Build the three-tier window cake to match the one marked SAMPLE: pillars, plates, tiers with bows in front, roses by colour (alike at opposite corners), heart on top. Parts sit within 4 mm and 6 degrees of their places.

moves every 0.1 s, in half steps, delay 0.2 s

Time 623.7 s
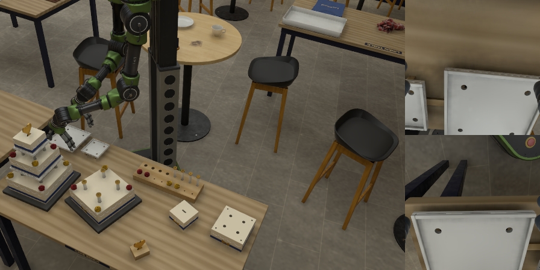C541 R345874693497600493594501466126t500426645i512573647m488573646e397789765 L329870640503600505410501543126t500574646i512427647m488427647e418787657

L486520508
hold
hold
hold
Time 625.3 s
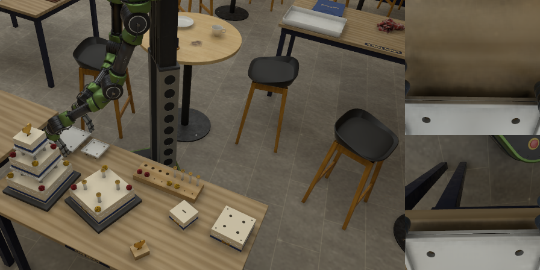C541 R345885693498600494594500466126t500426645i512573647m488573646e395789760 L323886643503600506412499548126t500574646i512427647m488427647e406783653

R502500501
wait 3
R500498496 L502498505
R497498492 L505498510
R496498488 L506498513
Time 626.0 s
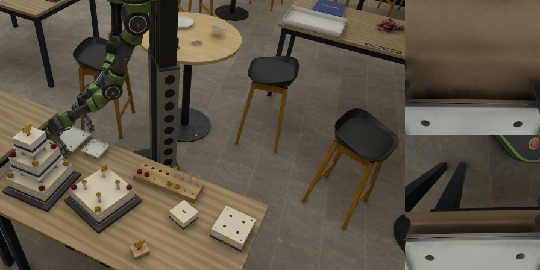C541 R345886693498600494594500466126t500426645i512573647m488573646e395789760 L323887643502600506412499548126t500574646i512427647m488427647e406783653

R496500488 L508498514
R497500490 L508498512
R497500492 L506498511
R498498493 L505498508
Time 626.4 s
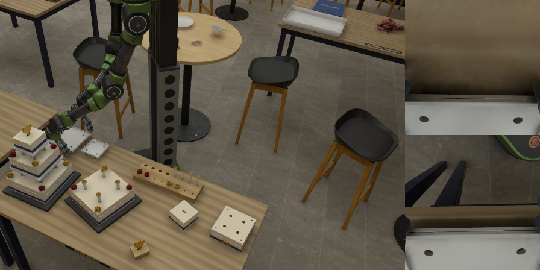C541 R344886691498600494594500466126t500426645i512573647m488573646e394788758 L324887645502600506412499548126t500574646i512427647m488427647e407783654

R497496492t500500501 L505498510
R498488493 L505490508
R498476493 L505480508502498501500
R496458494499496502500 L509462505503496499500t500501499
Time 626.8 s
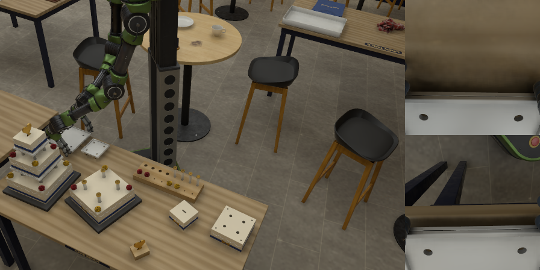C541 R344886691498600494594500466126t500426646i512573647m488573646e393788757 L324886645502600506412499547126t500574646i512427647m488427646e408784655

R493440495497492501500m500500501 L513444505503492499500
R486420499497482501500 L521424502503484499500m500501501
R478402500497474501500 L528406500500474500500t500502499
R470386501497464501500 L535392499500464500500m500502501
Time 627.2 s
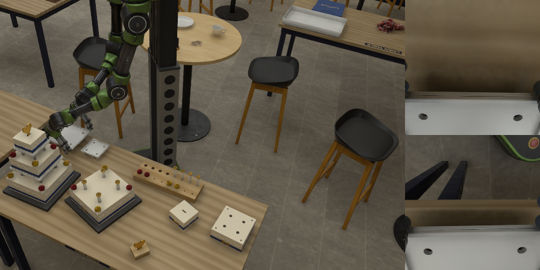C541 R343878691498600494595500469126t500426646i512573647m488573647e395789761 L325879645502600506410499544126t500573646i512427647m488426646e414786657

R463378501497458501500t500501499 L539382498501458498500
R461376500497454501500 L543380500503456499500
R460378499497454501500m500500499 L542384503503456499500m500502500
R463390496499458502500 L537396504502458501500
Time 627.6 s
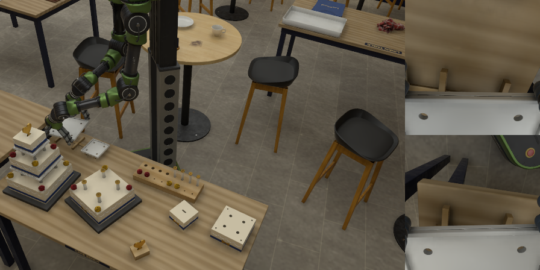C541 R339861693499600494599500489126t500426645i512573647m488573647e398789768 L330861643500600506403499525126t500574645i512427647m488426647e427788661

R468406494499464502500 L532412506500464500500t500502500
R477428493497472501500 L525432508500472500500
R485448494498480499500t500500501 L518450509503480499500
R491466495 L512468509
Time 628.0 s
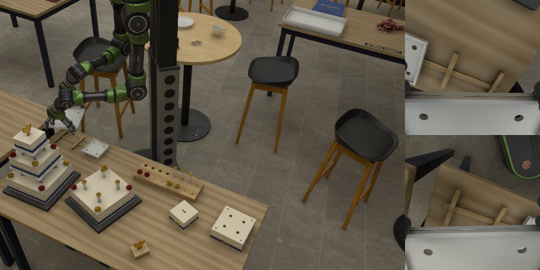C541 R333846693500600494600501509126t500426645i512573647m488573646e399789769 L335847643499600506400499505126t500575646i512427647m488427646e436789663

hold
Lt500501499
R501494492497498501500
Rm500500501
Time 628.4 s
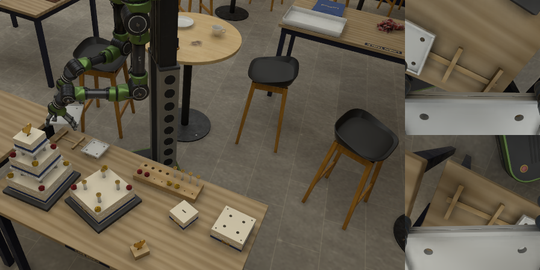C541 R332843693501600494599500514126t500426646i512573647m488573646e399789769 L336843643499600507400499500126t500575646i512427647m488427646e437789664

Rt500499500
Rm500499501
B500500501
Rt500499499 Lm500500501 B500500503
Rm500499500 B500500505
B500500507
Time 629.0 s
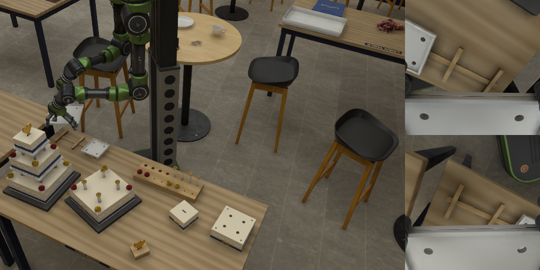C541 R332843693500600494599501515126t500426646i512573647m488573647e399789769 L337843643499600507400499500126t500575645i512427647m488427646e438789664

B500500509
B500500510
B500500512
B500500514
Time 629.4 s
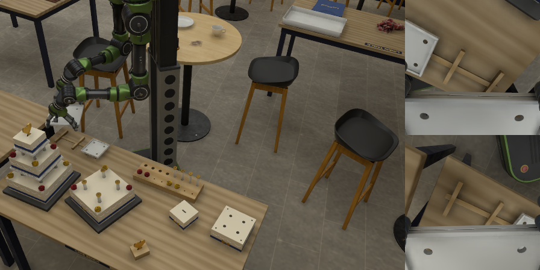C541 R333843690500600494599501517126t500426645i512573647m488573647e398789768 L338843641499600507400499498126t500574645i512427647m488427647e439789664

B500500515
Lm500500499 B500500516
Lt500501500 B500500517
Lt500501500 B500500517
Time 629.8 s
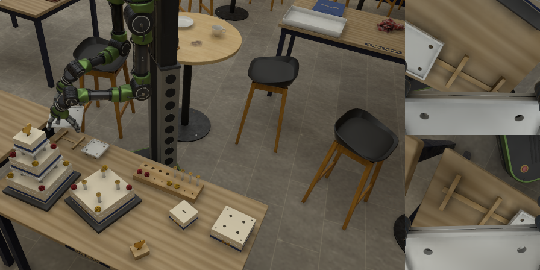C541 R334843686501600494598501521126t500426645i512573647m488573647e396789767 L342843637499600507400499493126t500574645i512427647m488427647e442789664

Lt500500501 B500500517
Lt500499500 B500500518
B499500518
Rm500499500 Lt500500499 B499500518
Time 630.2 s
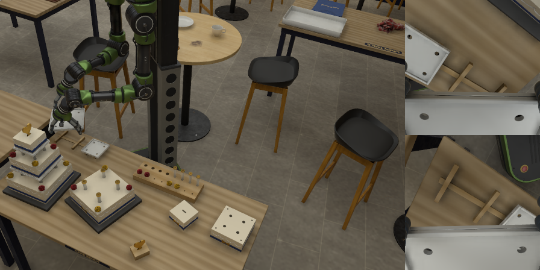C541 R336843681501600494597500526126t500426645i512573647m488573647e394789764 L346843632498600506401499488126t500574646i512427647m488427646e445789664

B500500517
B500500516
B500500514
Lt500501500 B500500513
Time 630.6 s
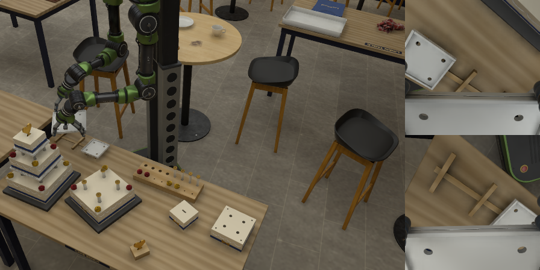C541 R339842676501600494595500531126t500426645i512573647m488573646e392789762 L351843628498600506401499483126t500574645i512427647m488427646e448789665

B500499512
Rt500500501 B500499510
L499498509m500500501 B500500508
B500501507
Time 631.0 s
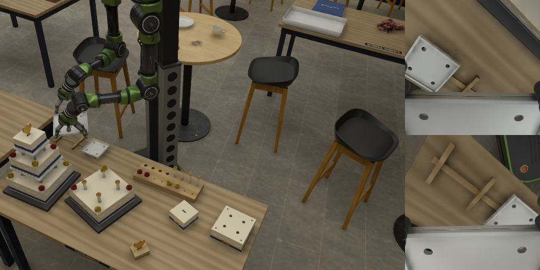C541 R340843672502600494594500534126t500426645i512573647m488573646e391789761 L355843625498600506402499479126t500574645i512427647m488427646e450789666

B500500505
Rt500500499
Lm500501500 B500500501
B500500502
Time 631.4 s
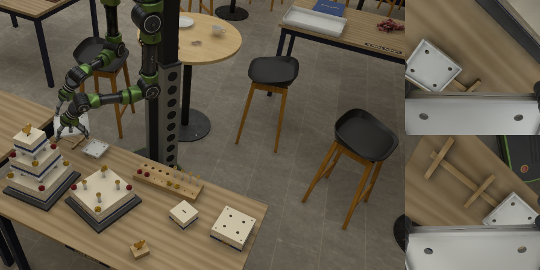C541 R341843671501600494593501536126t500426646i512573647m488573646e390789760 L357843623498600506403499478126t500574646i512427647m488426647e450789666

B500500504
B500500506
B500500508
B500500510
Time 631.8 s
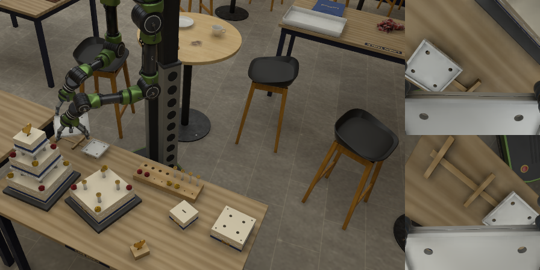C541 R342843670502600494593501537126t500426645i512573647m488573646e390789760 L357843623498600506403499477126t500574646i512427647m488427647e451789666

B500500511
Lm500501500 B500500513
B500500514
B500500516
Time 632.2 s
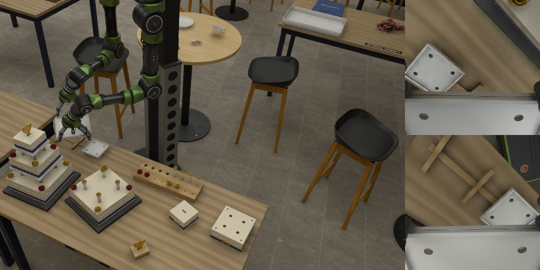C541 R343843667502600494592501539126t500426645i512573647m488573646e389789758 L360843620497600506403499474126t500574646i512427647m488427647e453789666

B500500516
Rt500499500 B500500517
Lt500501499 B500500518
B499500518
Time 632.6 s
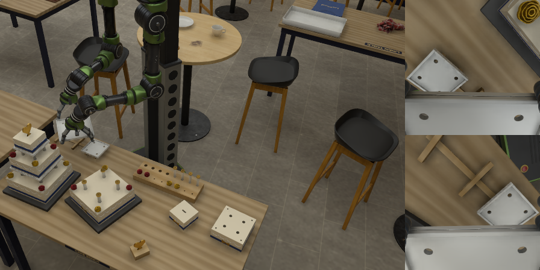C541 R346843663502600494590501544126t500426645i512573647m488573646e387789756 L365843617497600506405499470126t500574646i512427647m488427647e455789667

B499500518
R504496495 B500500517
Rm500500501 Lt500501500 B500500517
B500500516
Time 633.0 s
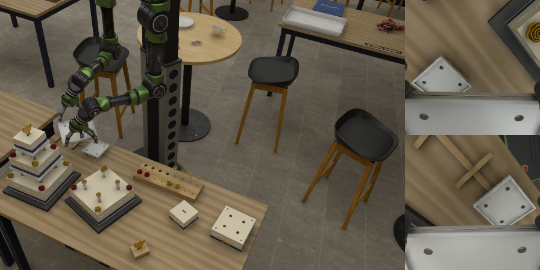C541 R350843658502600494588501548126t500426646i512573647m488573646e385789753 L371843613497600506406499465126t500574645i512427647m488427647e459789668

B500500515
Lt500501500 B500500514
Rt500500499 B500500512
Rm500499500 B500499511
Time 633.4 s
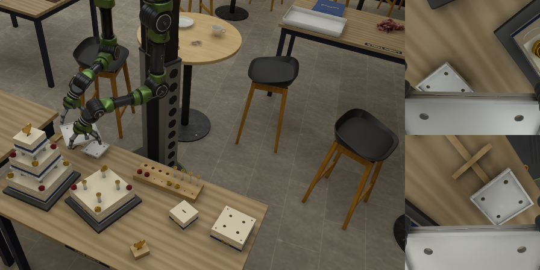C541 R352843655503600495585501552126t500426646i512573647m488573647e384789751 L376843610496600506408499460126t500574645i512427647m488427647e461789669

L497498508500500500500 B500499509
B500500507
Rt500499500m500499500 B500501505
Lm500499500
